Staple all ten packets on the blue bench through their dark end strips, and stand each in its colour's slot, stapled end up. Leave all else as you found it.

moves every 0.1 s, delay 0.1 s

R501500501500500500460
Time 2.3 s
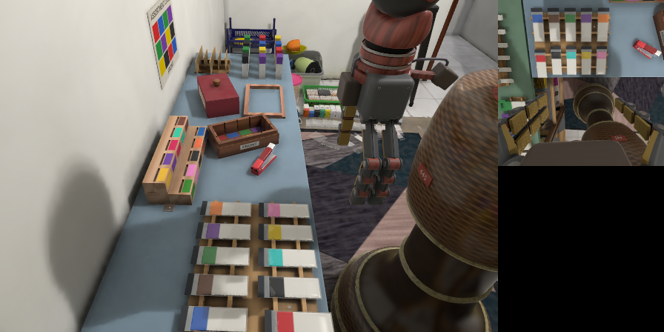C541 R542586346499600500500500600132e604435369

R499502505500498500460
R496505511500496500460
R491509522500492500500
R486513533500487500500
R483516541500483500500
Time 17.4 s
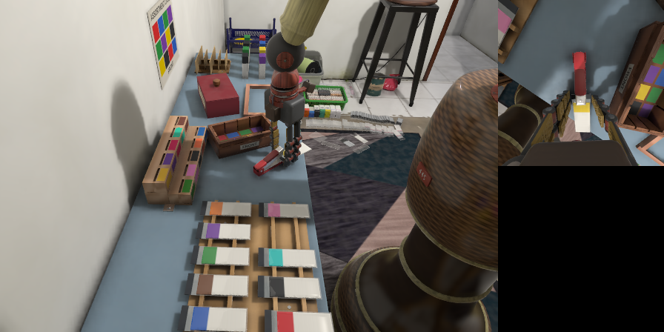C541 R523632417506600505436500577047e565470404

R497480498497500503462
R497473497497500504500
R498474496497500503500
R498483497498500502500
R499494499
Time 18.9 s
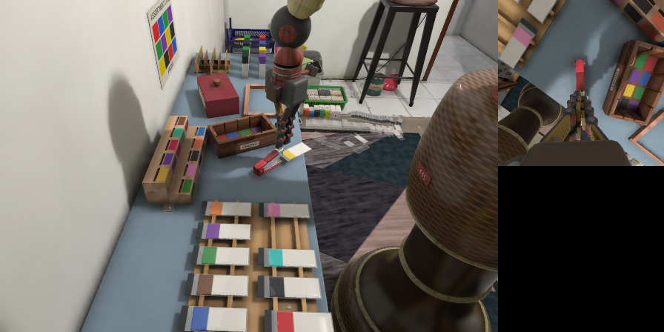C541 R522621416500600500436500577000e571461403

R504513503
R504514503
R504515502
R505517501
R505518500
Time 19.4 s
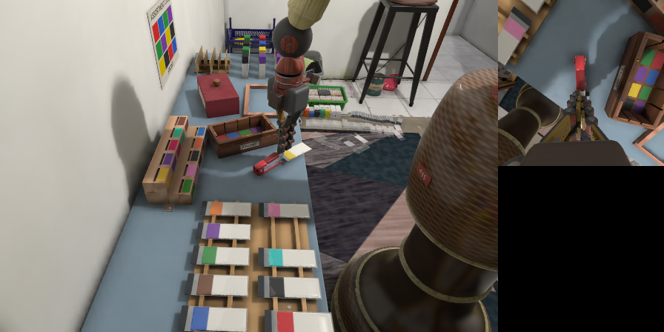C541 R523627417500600500436500577000e569465405

R506522499
R506521499
hold
hold
R503509499
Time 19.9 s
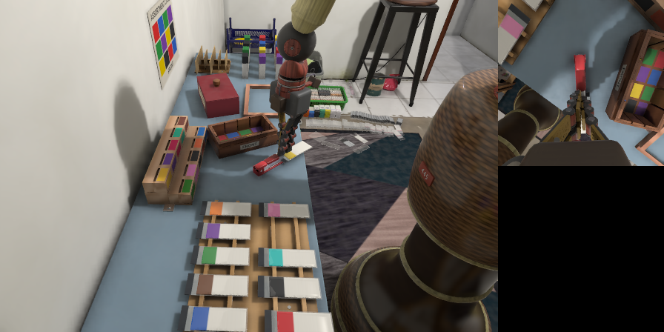C541 R524628418497600499436499577000e568467406

R501498499
R498487497
R497481496501500499538
R499481497504500496500
R502486500506500492540
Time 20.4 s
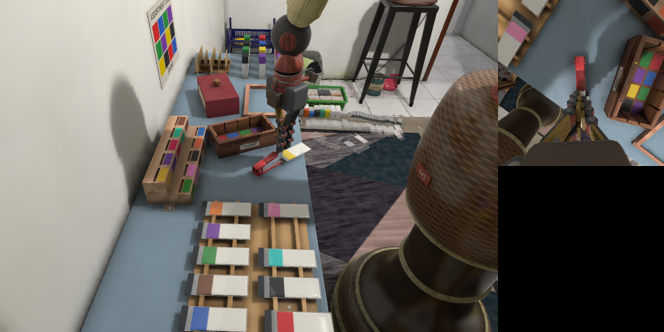C541 R522624417500600500436500577000e570463404

R501493501505500494540
R500498501502500497540
R501501500501500499539
hold
hold
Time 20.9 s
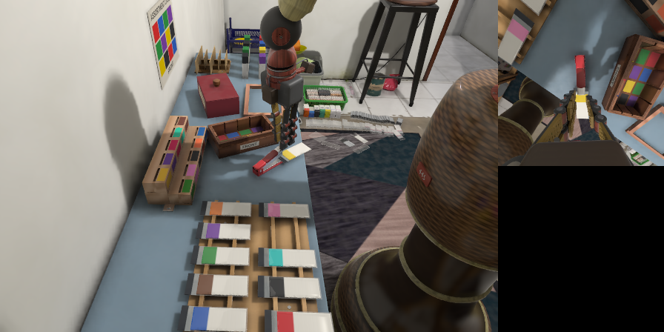C541 R522620417509599507436500577025e569462401

R501500500
hold
hold
hold
R501505501
R501511501502500498500
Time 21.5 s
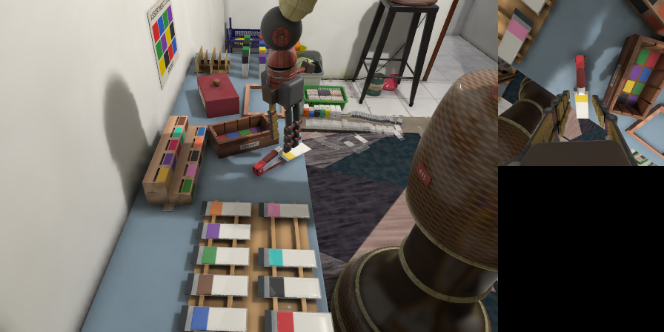C541 R522620417508599507436500577047e569462401

R502519501503499496500
R501524500504499496500
R502524500503500497500
R502519500502500498500
R502514500
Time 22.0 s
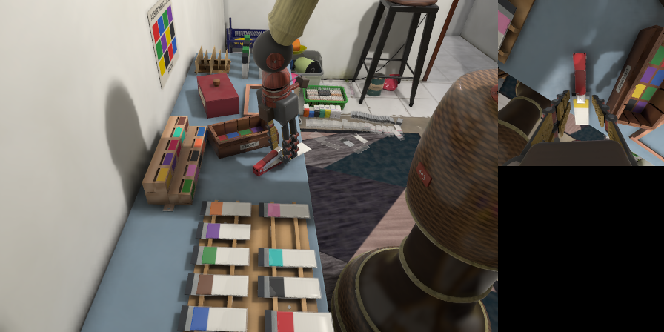C541 R522630417514598512436500577047e563470400

R502510500
R501506500
hold
hold
R500501500500500500492
hold
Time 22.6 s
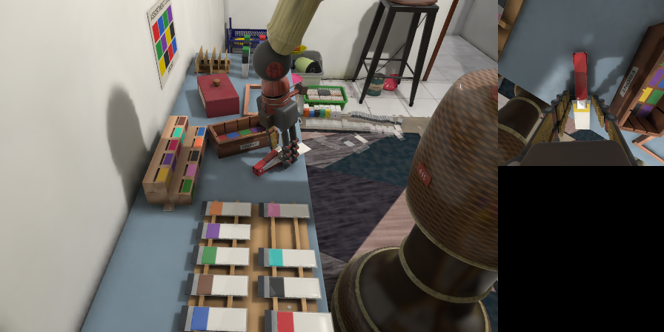C541 R523633417515598512436500577047e561474400

hold
hold
hold
hold
R501501501501500501497
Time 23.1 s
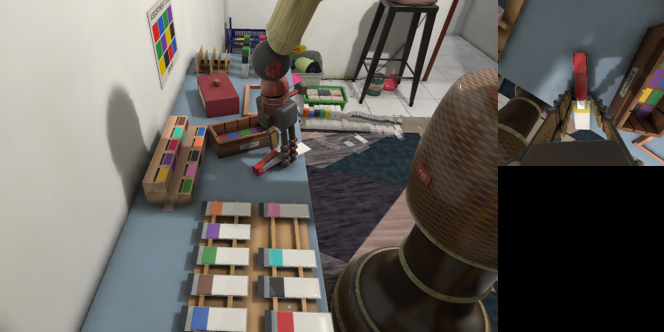C541 R523633417515598512436501576040e560474400

hold
R501501500500500500496
R501501500500500500490
R501501500500500500504
R501501500500500500505
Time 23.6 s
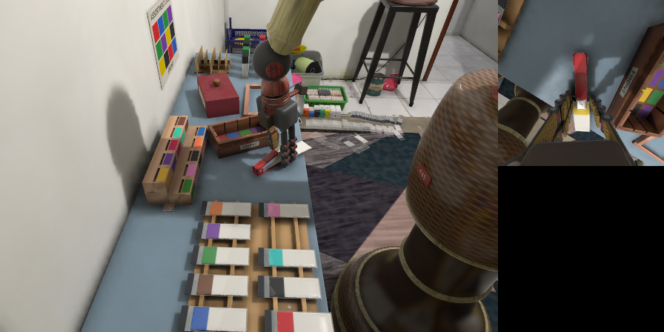C541 R523633417515598512436500576034e561474400

hold
hold
hold
hold
hold
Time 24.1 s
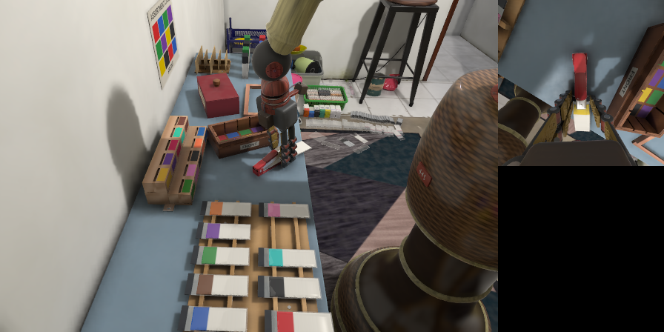C541 R522633417515598512436500576040e561474400

R501501500500500500497
hold
R501501500500500500490
R501501501500500500490
R501501501501500501504
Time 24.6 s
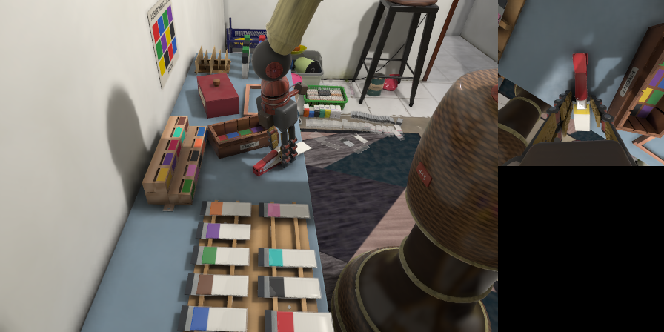C541 R523633417515598512436501576036e561474400

hold
R501501500500500500500
hold
hold
hold
